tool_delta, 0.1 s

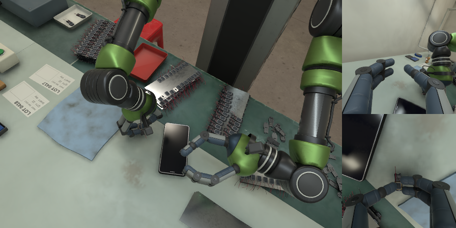R -37 607 337, 0 100 0, -90 0 -43, 7, tips 0 -12 129, 12 11 130, -12 12 130. L 77 455 182, -99 4 -15, -16 -16 98, 20, tips 0 19 145, 12 -18 147, -12 -19 146. Camera 621, 7 84 54, 100 -9 0

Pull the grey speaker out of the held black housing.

R499501492500500500493t500502498i500499499m500497498 L500500500500500500501t500500500i500500500m500500501
